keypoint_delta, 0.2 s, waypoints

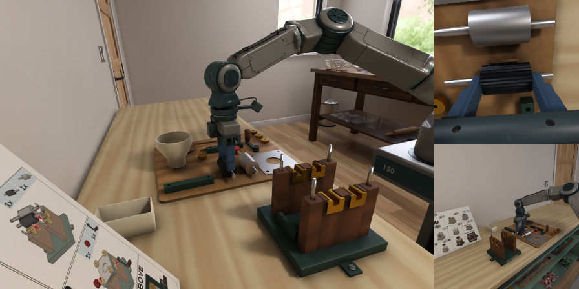R 9 293 579, 0 100 0, 28 0 -96, 62. Base. Camera 342, -2 39 92, 100 6 0

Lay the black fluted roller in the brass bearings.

R510460491504501488496499508 B500500500
